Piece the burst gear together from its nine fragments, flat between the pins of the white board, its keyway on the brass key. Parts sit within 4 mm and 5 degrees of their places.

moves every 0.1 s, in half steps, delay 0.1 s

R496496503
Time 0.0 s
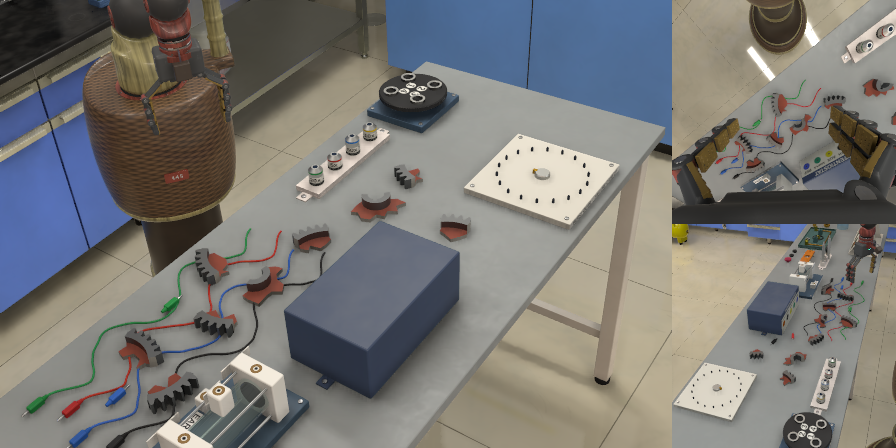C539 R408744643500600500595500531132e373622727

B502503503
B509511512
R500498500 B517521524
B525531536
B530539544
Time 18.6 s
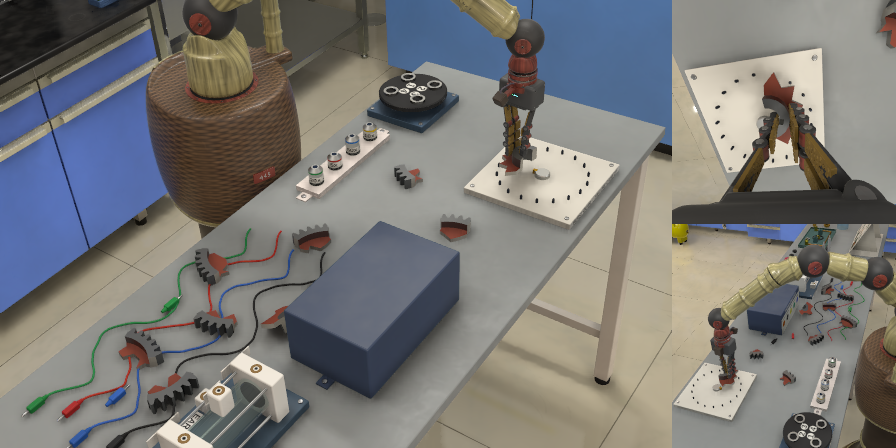C539 R586801688499600500422499563016e499676713

R531532508499480499500
R513520504
Re520522497
R494492500501500499500
hold
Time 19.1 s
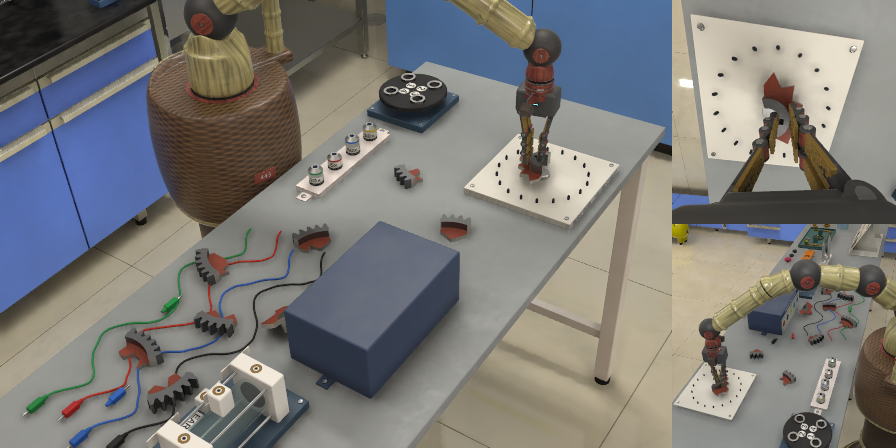C539 R594808690500600499411500546016e505685714

hold
hold
R497500503
R496502504
R494504503
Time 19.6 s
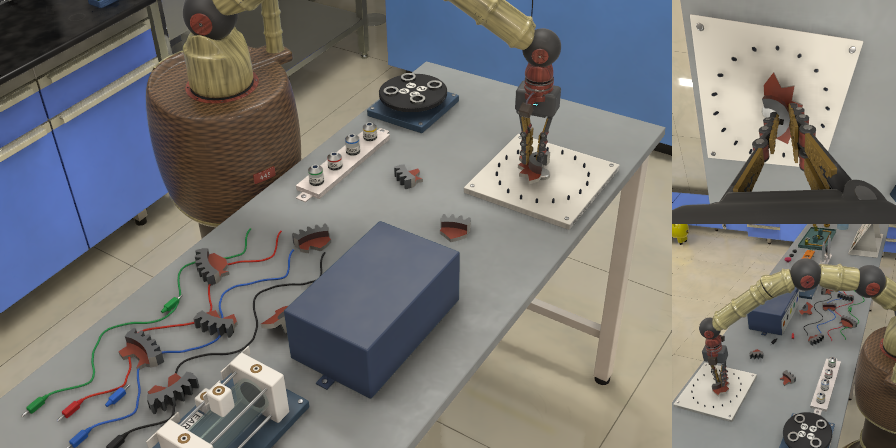C539 R594808690500600500411499546016e505686714

R494502500
R494502500
R496502502
R496502502
R496502502
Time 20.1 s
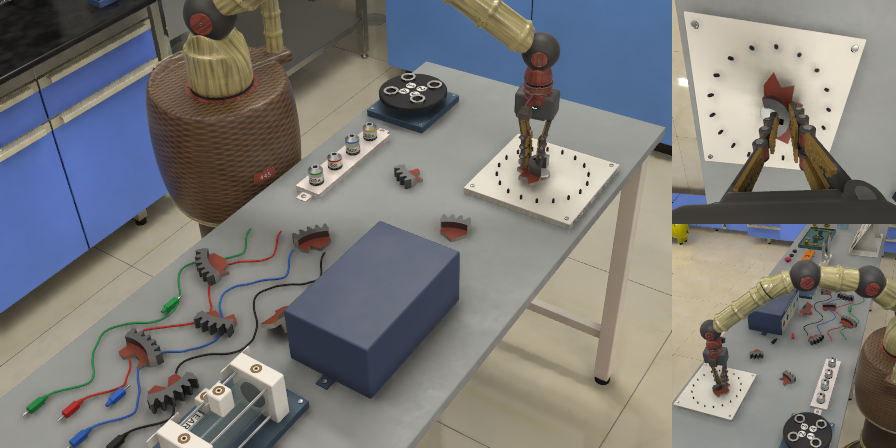C539 R594811690500600500411499546016e505687714

R497502500
R497500500
R497500500
R497500500
R496500502
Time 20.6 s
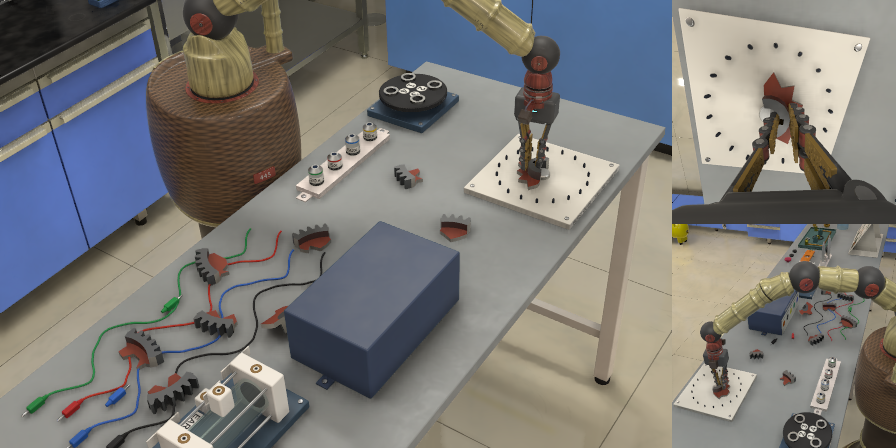C539 R594813690499600500411499546016e506688713

hold
hold
R497494500
hold
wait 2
R496494502
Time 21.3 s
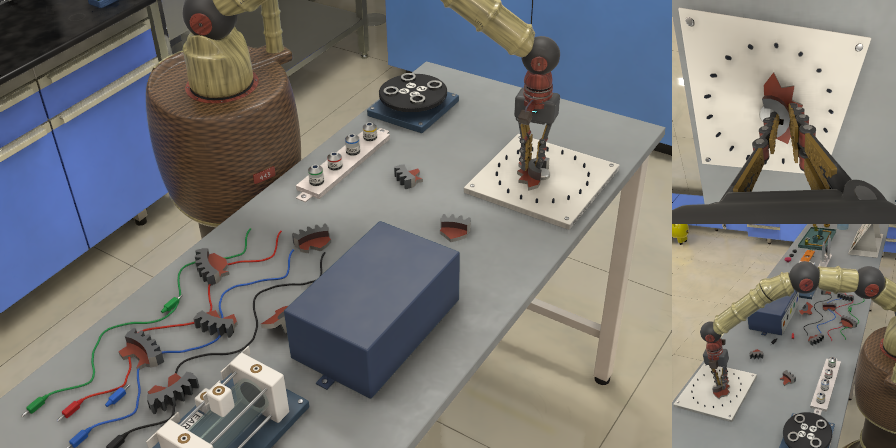C539 R594813690500600500411500546016e506688713

hold
hold
hold
R496496502500500500510
hold
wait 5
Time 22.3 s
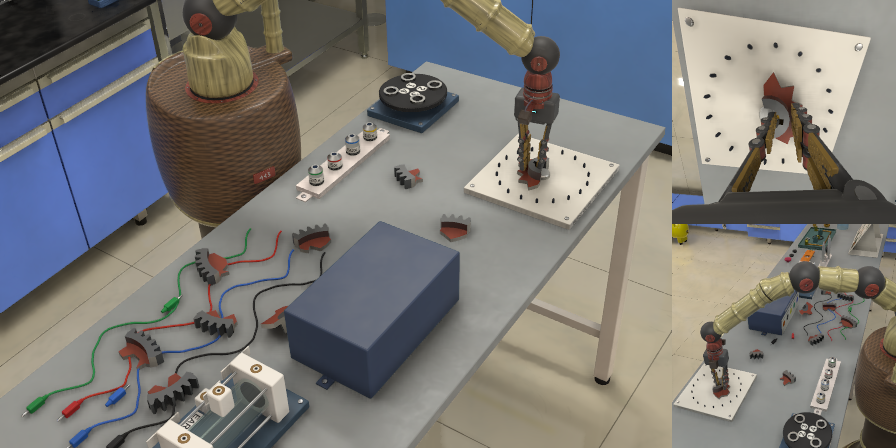C539 R594813690500600500411499546027e506688713

hold
R497492500
R496480502
R493468502
R484462499
R466466495500504500540
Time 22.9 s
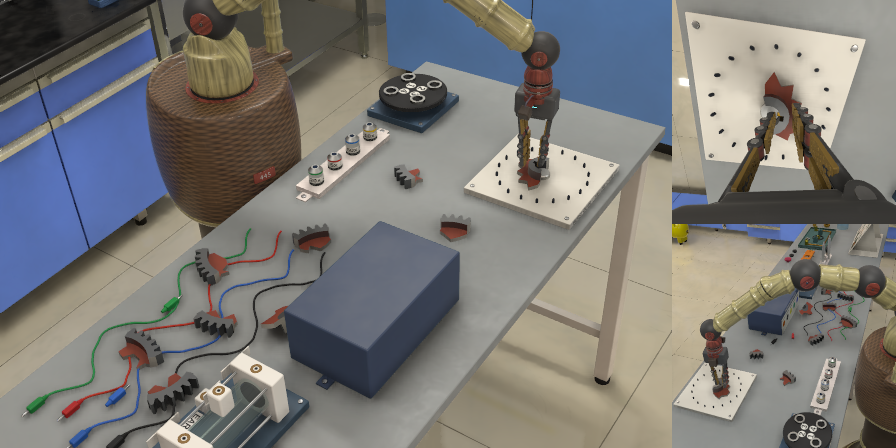C539 R594809690500600500411500546026e505686714

R435472484500516500540
R406480479500534500540
R393486475500554500540
R396490475500568500540
R403496477500576503540
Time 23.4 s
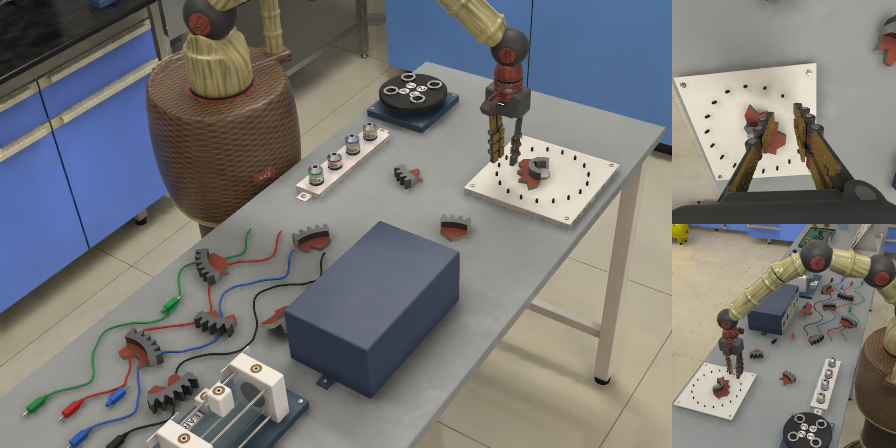C539 R574804686501600500428500569034e495671712

R409498479500580503540
R413498481499580501540
R410496481500578500540
R409496479500578500540
R409496479501578501540
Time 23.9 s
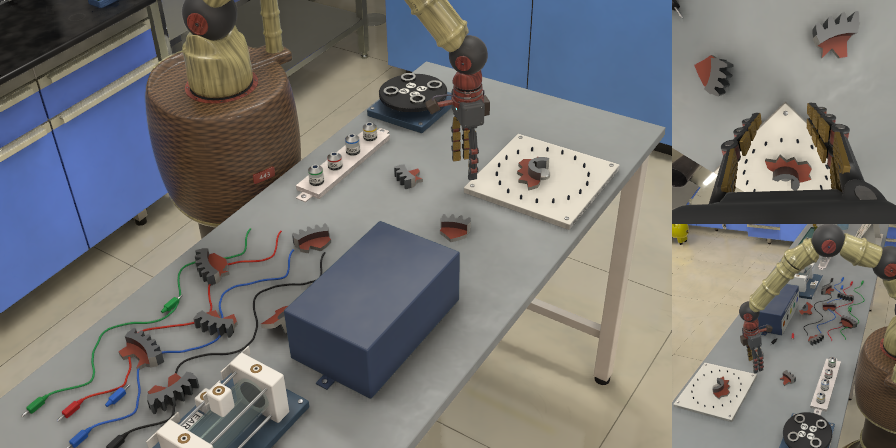C539 R551804680500600500489500599078e483660709

R410496478501578501540
R413496475501578501540
R413496472499578501532
R414496471499578501500
R416496466500578500500
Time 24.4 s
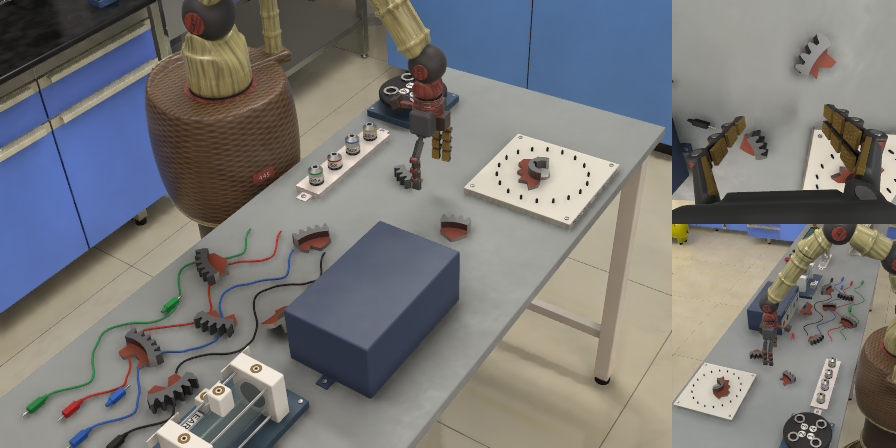C539 R529804673500600500556500583121e472653705

R416496464501578501500
R417496459501578501500
R420496456499578501500
R423496454499578501500
R424494452499578501500
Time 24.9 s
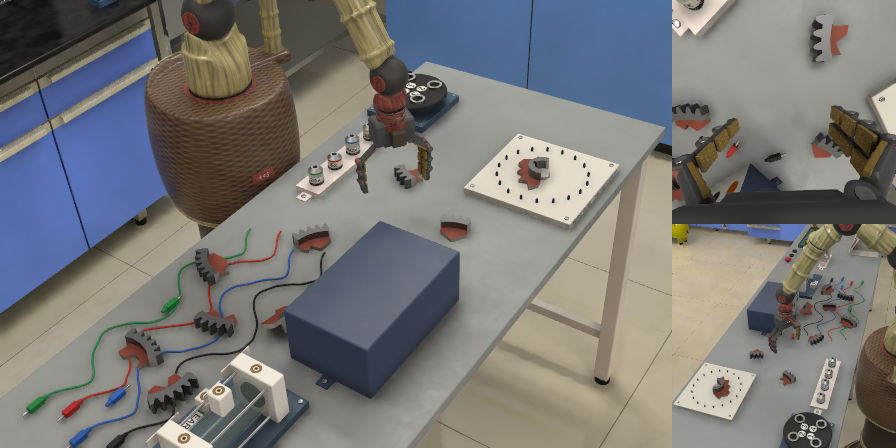C539 R509804663500600500597500526132e461649700

R425494448500578500500
R428494445500578500500
R429496444499578501500
R432496441499576501500
R435496438499576501500
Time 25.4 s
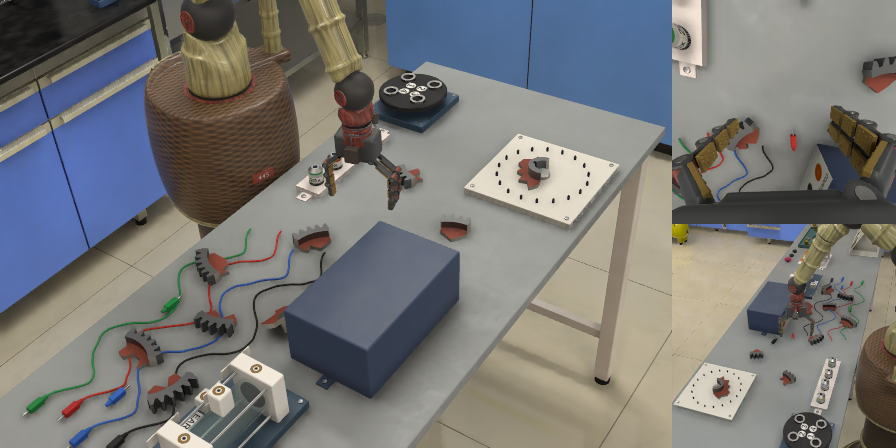C539 R491804649500600500590500456132e451647693

R436496436499578501500
R439496433499578501500
R442494431499576501500
R445494428499576501500
R446494426499578501500
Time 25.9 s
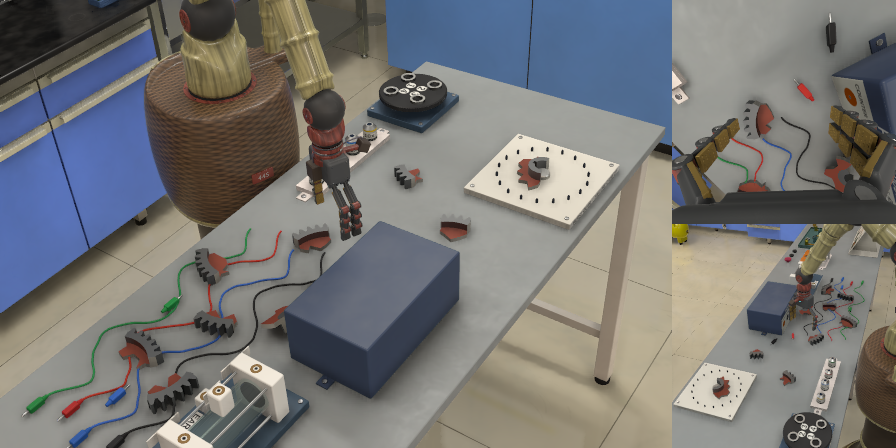C539 R476803631500600501541500409132e443648684

R448494428500578500500
R448494428500578500500
R449494426499576501500
R447494425499576501500
R445494422499576501500
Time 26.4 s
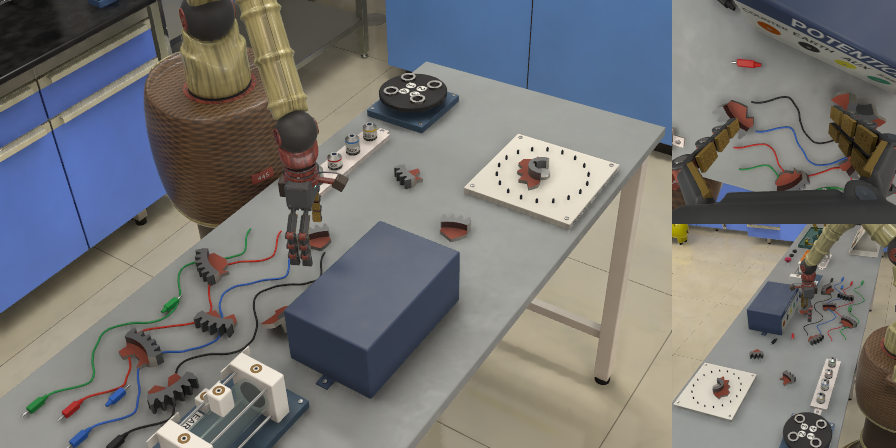C539 R464803614500600501478501402132e436652674

R442496419499574501500
R440496415499558501500
R443498418497540500500
R453504436497522500500
R468506455
